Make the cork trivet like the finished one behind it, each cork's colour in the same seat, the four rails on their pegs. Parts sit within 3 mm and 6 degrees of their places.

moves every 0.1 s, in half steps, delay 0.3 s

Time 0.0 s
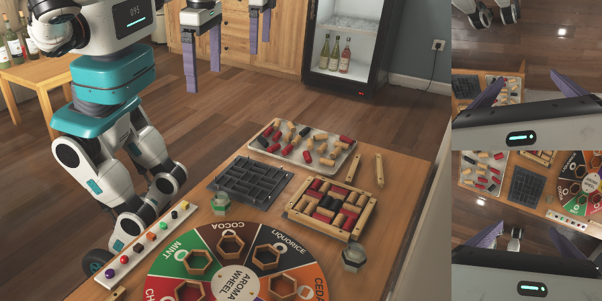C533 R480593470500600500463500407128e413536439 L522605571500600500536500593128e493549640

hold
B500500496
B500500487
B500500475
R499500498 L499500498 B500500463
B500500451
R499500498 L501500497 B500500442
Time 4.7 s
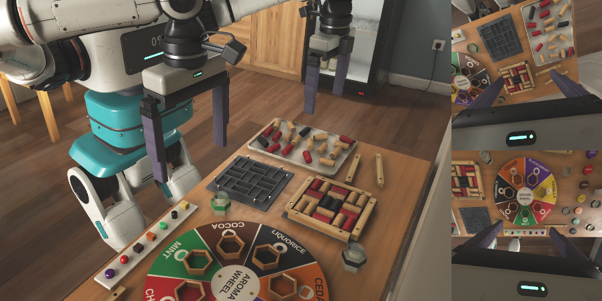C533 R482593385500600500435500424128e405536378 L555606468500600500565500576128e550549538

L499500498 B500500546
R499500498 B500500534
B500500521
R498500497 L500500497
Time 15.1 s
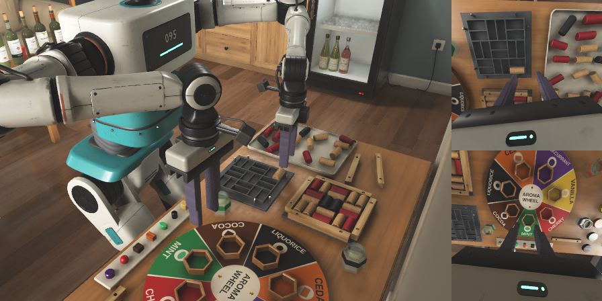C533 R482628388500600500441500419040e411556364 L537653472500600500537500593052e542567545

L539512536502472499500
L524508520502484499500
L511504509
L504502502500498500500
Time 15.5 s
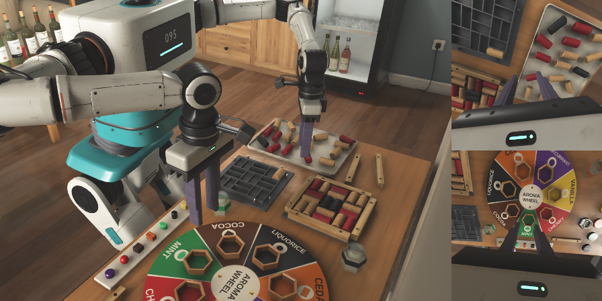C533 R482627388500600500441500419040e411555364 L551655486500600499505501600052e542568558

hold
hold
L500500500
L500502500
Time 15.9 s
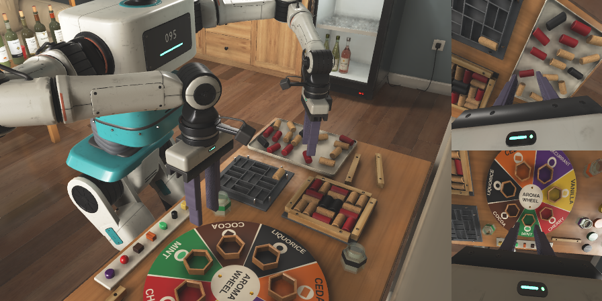C533 R482627388500600500441500419040e411555364 L554656489500600500497500600052e541569560

L500514500
L500528500
L500528500500502500500
L500522500
hold
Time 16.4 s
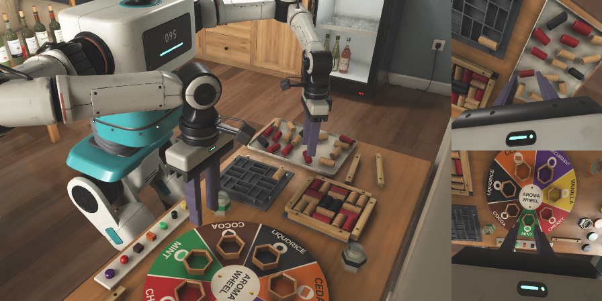C533 R482627388500600500441500419040e411555364 L554657488500600500497500600052e541570560

L498504501
hold
L500500500500500500484
hold
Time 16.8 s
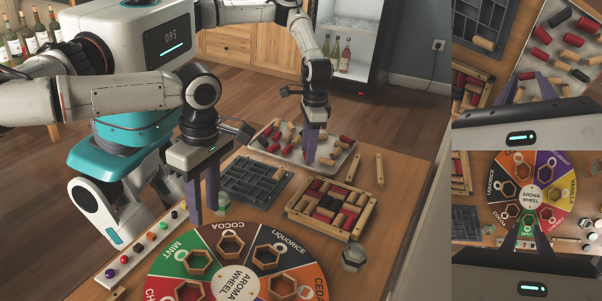C533 R482627388500600500441500419040e411555364 L554662488500600500498500600052e542572559

hold
hold
hold
hold
hold
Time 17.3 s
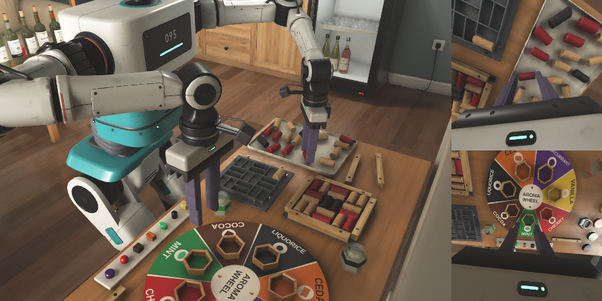C533 R482627388500600500441500419040e411555364 L554662489500600500498500600049e542572559

hold
L500482500
L499464498500498500500
L488462496500490500500e498474501
L474470491500480500500
L450478483500460500500
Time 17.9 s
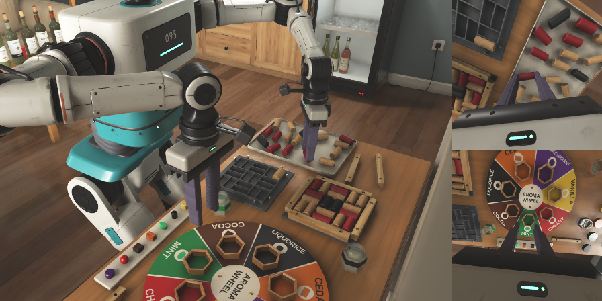C533 R482627388500600500441500419040e411555364 L554659488500600500498500600044e542571559

L427484477500442500500
L408492471500428500500
L397500466501418502500
L404508469499422503500
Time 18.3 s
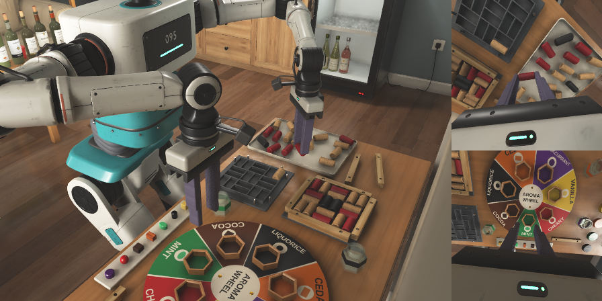C533 R482627388500600500441500419040e411556364 L546653486501600500475500597044e541567559

L419514473498434501500
L440512480498452501500
L465508488498470501500
L484504494501486502500
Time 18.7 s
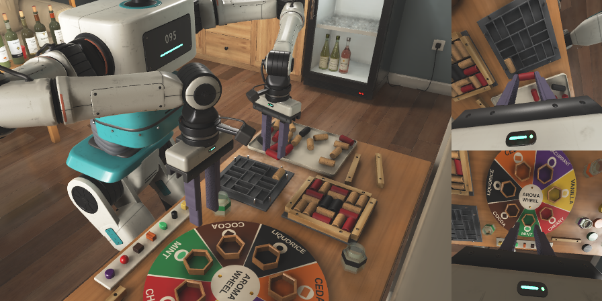C533 R482627388500600500441500419040e411556364 L525653479500600500427500568044e542566550

L494502499501496502500
hold
hold
L503510501
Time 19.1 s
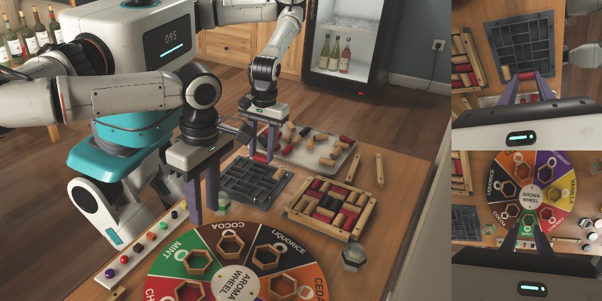C533 R482628388500600500441500419040e411556364 L518655477500600501415500552044e542568545

L503522501499500498500
L502526499
L500522500
L500524500
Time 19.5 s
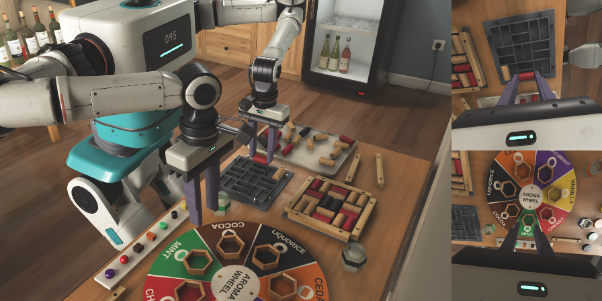C533 R482627388500600500441500419040e411556364 L518657477500600500415500552044e542568545

L500524500
L500526500
L500526500e500506493
hold
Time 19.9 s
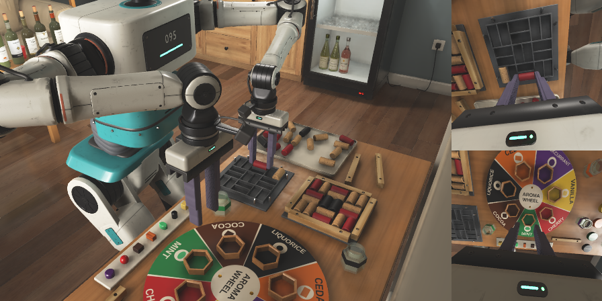C533 R482627388500600500441500419040e411556364 L518661477501600500415501552044e542571544

hold
hold
hold
L500514500
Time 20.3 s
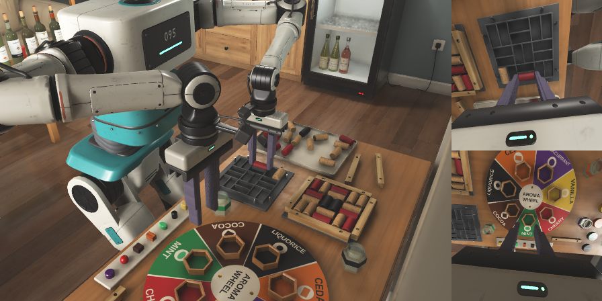C533 R482627388500600500441500419040e411555364 L518662477501600500415501552044e542570544

L500506500501500502510
L500502500501500502508
hold
L500502500498500501500
hold
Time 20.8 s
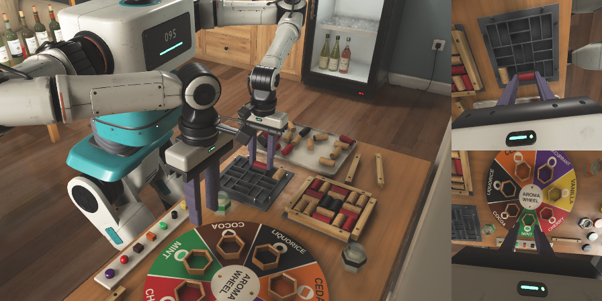C533 R482628388500600500441500419040e411555364 L518662477501600500415500552044e542570543

hold
hold
hold
L500482500
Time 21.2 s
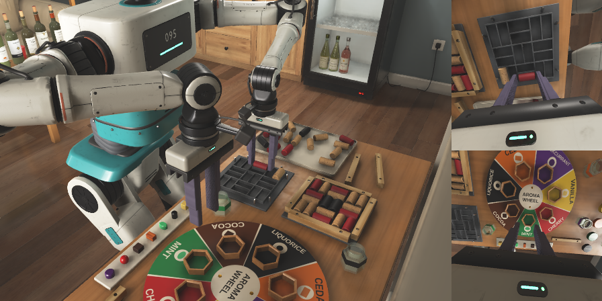C533 R482627388500600500441500419040e411555364 L518662477500600500415500552052e542571544

L503466501
L513466505
L528474512
L555480523
L580484532500502500500
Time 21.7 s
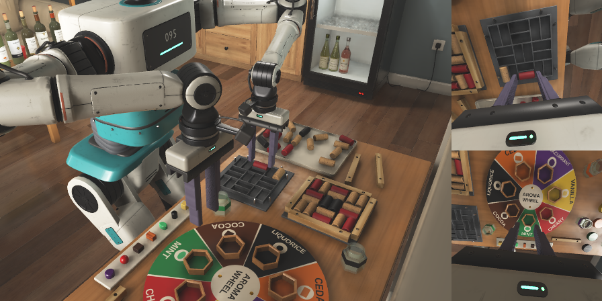C533 R482627388500600500441500419040e411555364 L518658477500600500415500552052e542569545

L601492542
L615498548500502500500
L618500548502504499500
L618500548
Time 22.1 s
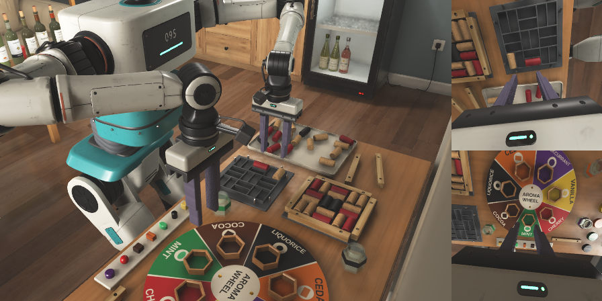C533 R482627388500600500441500419040e411555364 L530653482500600500415500553052e542566553

L619502550
L616506549500502500500e498504508
L605510544499504498500
L591510535
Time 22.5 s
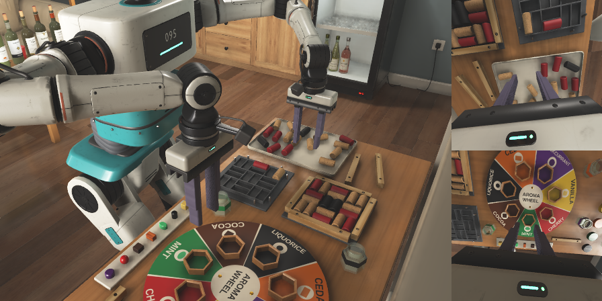C533 R482627388500600500441500419040e411555364 L556653492500600500416500554052e541568564

L564510526
L537508516
L516506506
L506502501
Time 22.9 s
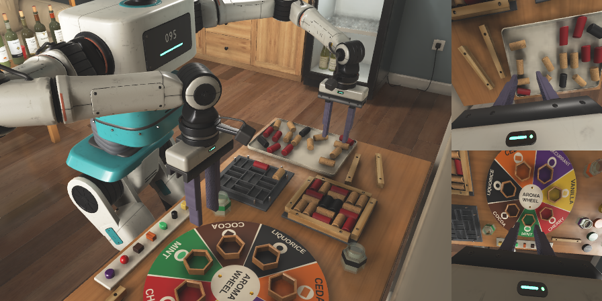C533 R482627388500600500441500419040e411555364 L579655502499600499417500556052e541570564

hold
hold
L500514500502498499500
L500528500502496499500
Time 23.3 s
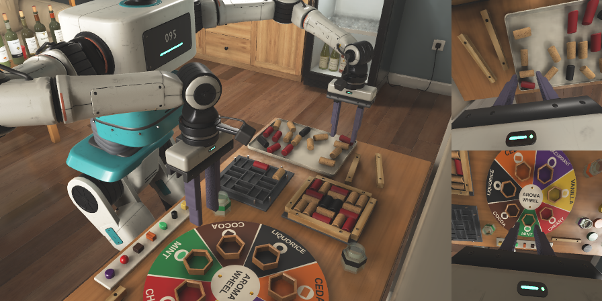C533 R482627388500600500441500419040e411555364 L584656504500600499417500556052e541571564

L500528500
L500522500
hold
hold
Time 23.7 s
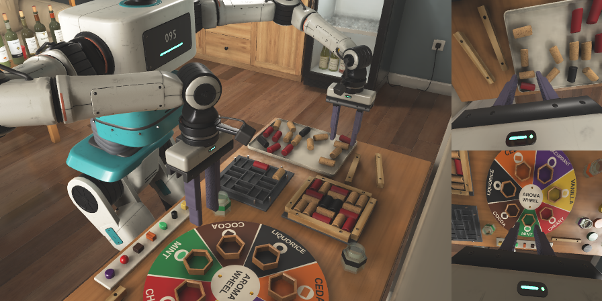C533 R482628388500600500441500419040e411555364 L584660504501600500416500554052e541572563

L500500500500500500485
hold
hold
hold
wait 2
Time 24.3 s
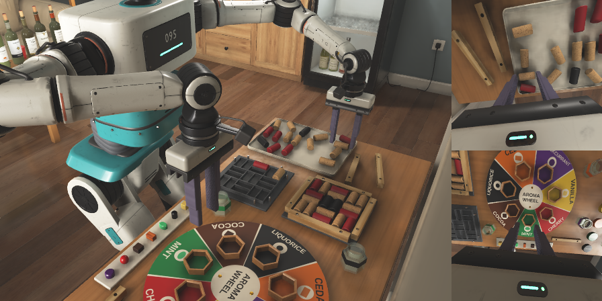C533 R482627388500600500441500419040e411555364 L584662504501600500416500554052e541573562

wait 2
L500482500
L497464499
L488460493
L474468486
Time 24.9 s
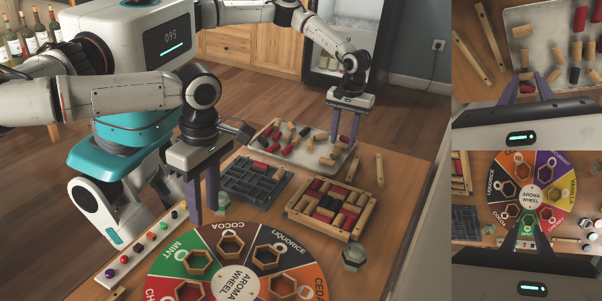C533 R482627388500600500441500419040e411555364 L584661504501600500416500554044e541573562

L453478477501498502500
L431484467
L411490459e498482501
L401496454
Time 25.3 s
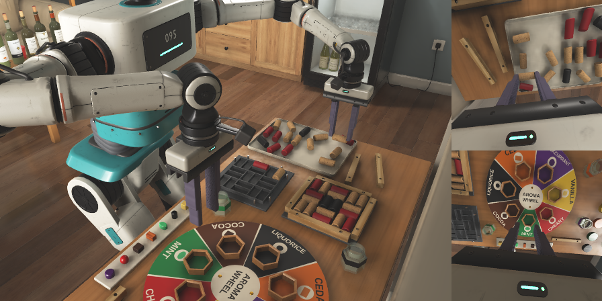C533 R482628388500600500441500419040e411555364 L580653502501600500416501554044e541570564

L397500452
L396502450498498501500
L396500450
L396500450
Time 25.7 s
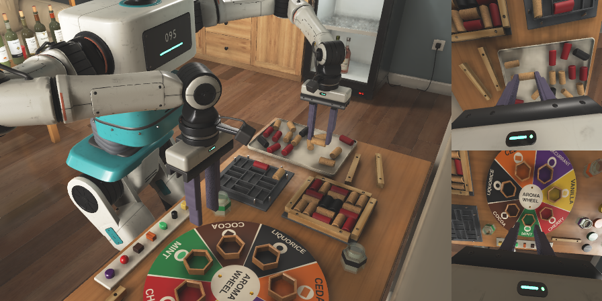C533 R482627388500600500441500419040e411555364 L560652493501600501416500554044e541567564

L396502450
L400506452e503496437
L407510457e500496437
L421512462499498503500
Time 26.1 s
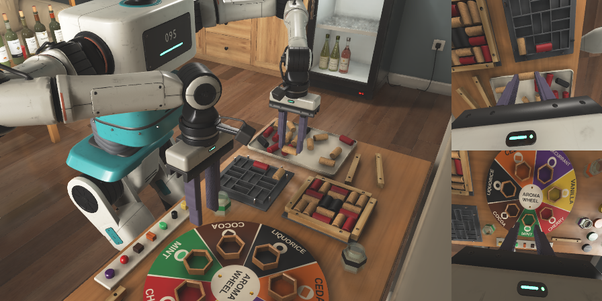C533 R482628388500600500441500419040e411555364 L534652480501600500415501553044e542566553

L445512472
L467508484
L486504493
hold
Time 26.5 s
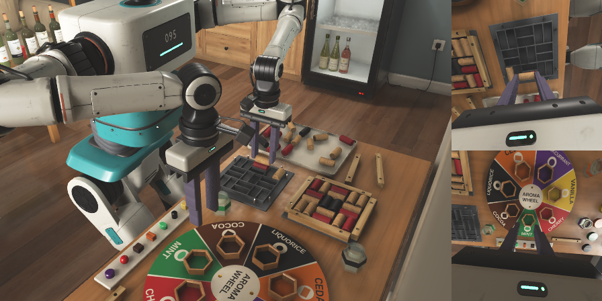C533 R482628388500600500441500419040e411555364 L518654473500600500415500552044e542566542

L500500500
hold
L500502500
L500512500
L501520502
L501522502
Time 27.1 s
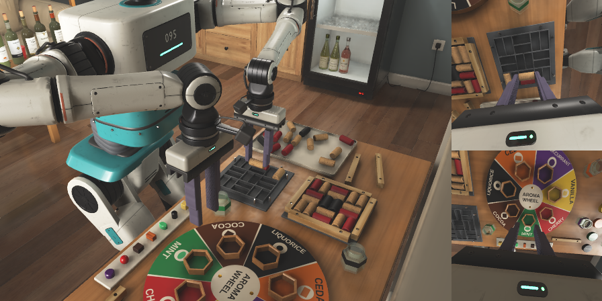C533 R482627388500600500441500419040e411555364 L515655471500600500415500552044e542567539

L500522500
L500524500
L500526500
L500526500
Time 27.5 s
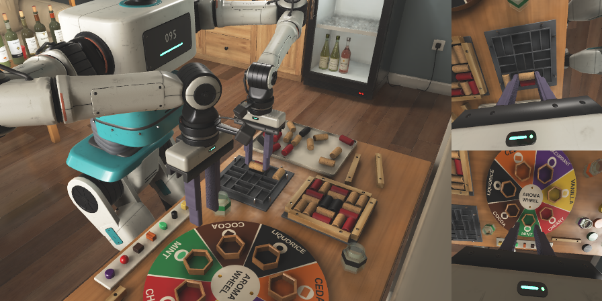C533 R482627388500600500441500419040e411555364 L515658471500600500415500552044e542569538

L500528500500500500500
L500524500
hold
hold
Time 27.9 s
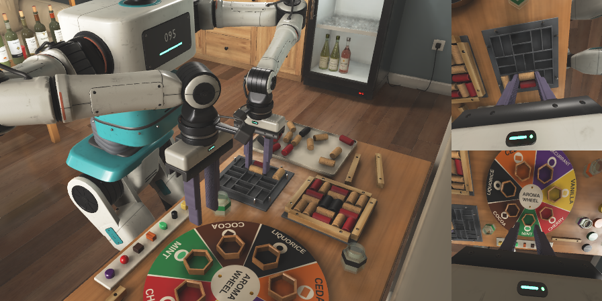C533 R482627388500600500441500419040e411555364 L515661471500600500415500552044e542571538

L500514500
L500504500500500500510
L500502500500500500508
hold
hold
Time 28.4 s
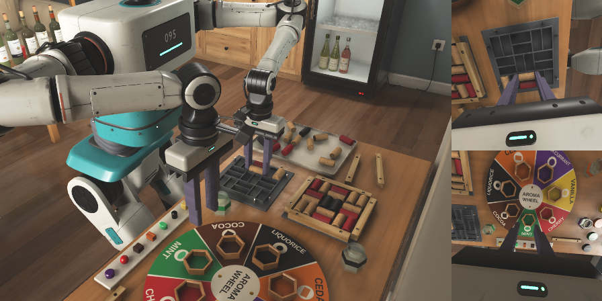C533 R482628388500600500441500419040e411555364 L515662471500600500415500552044e542571537

L500500500
hold
hold
hold
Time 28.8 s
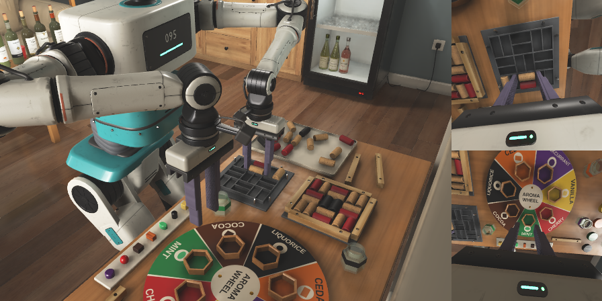C533 R482627388500600500441500419040e411555364 L515662471500600500415500552052e542571537

hold
L500482500
L501466502
L503466512500498500500
L509474530500496500476
L518480555500496500500
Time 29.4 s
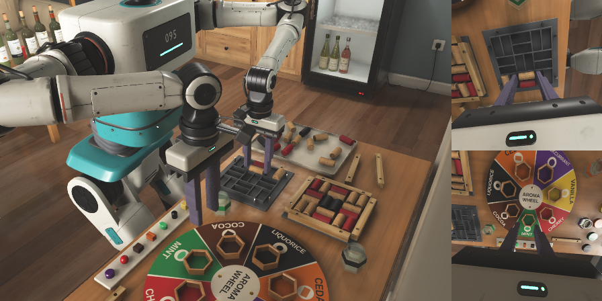C533 R482627388500600500441500419040e411555364 L515659471500600500415500552052e542570538

L528486580500494500500
L534494603500490500500e490488613
L537498615501488502500e478490624
L540498618503488501500
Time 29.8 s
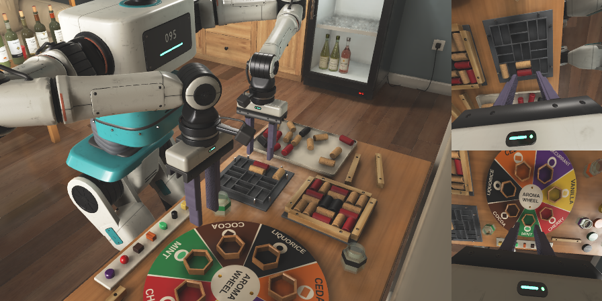C533 R482628388500600500441500419040e411555364 L518654481501600500413501550046e542566546

L541500620503490501500
L540504623503490501500
L538504619502488499500
L534508607502490499500
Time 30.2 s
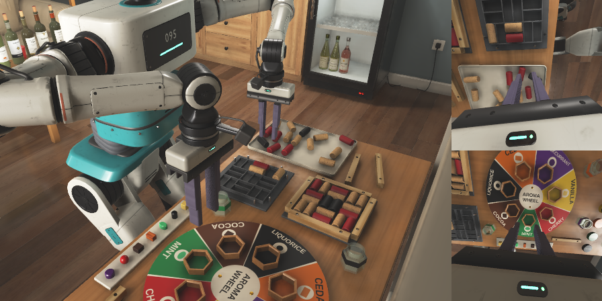C533 R482627388500600500441500419040e411555364 L526653506500600500409500542028e537565574

L532512592502492499500
L523512566503494501500
L513510540503496501500
L507506517
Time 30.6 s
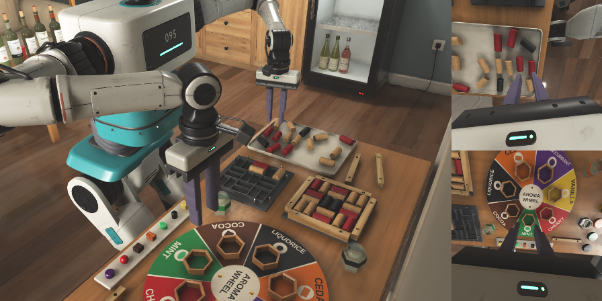C533 R482627388500600500441500419040e411555364 L534654530501600499406501535028e522569601

L503502505
hold
hold
L500516500500498500500
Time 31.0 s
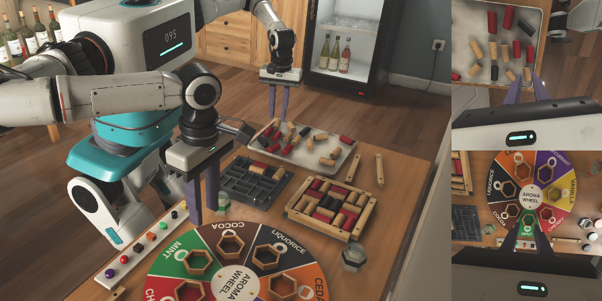C533 R482627388500600500441500419040e411555364 L537656538500600500406500533028e514571608

L500532500500496500500
L498532501
L499524498
L499514498
hold
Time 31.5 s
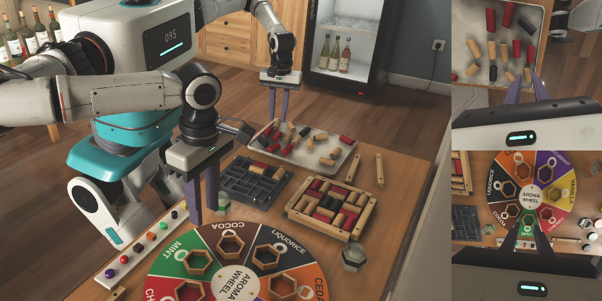C533 R482627388500600500441500419040e411555364 L537659538500600500405500532028e515572607

hold
L500500500500500500484
hold
hold
